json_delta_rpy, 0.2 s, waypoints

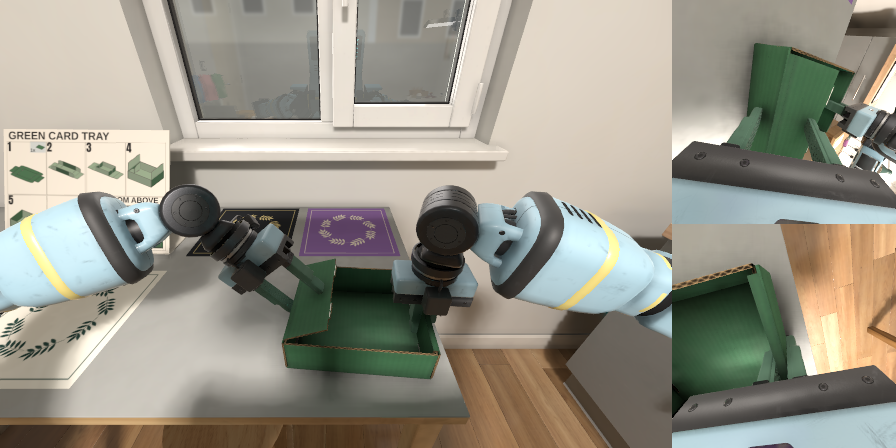R 531 -144 802, 1 -1 -100, -8 -100 1, 9. L 550 57 852, -4 -68 -73, -6 -73 68, 60. Base. Head 0 31. Camera 250 0 1174, 85 0 -52, 0 -100 0

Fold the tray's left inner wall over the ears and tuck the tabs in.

{"right": {"position": {"x": -0.1, "y": -0.2, "z": -3.0}, "rotation": {"roll": -0.1, "pitch": 0.0, "yaw": 0.0}, "grip": 0.06}, "left": {"position": {"x": -0.1, "y": -1.9, "z": -3.3}, "rotation": {"roll": 5.5, "pitch": -0.5, "yaw": 0.0}, "grip": 0.51}, "base": {"forward": -0.1, "left": 0.1, "turn_left": 0.0}}
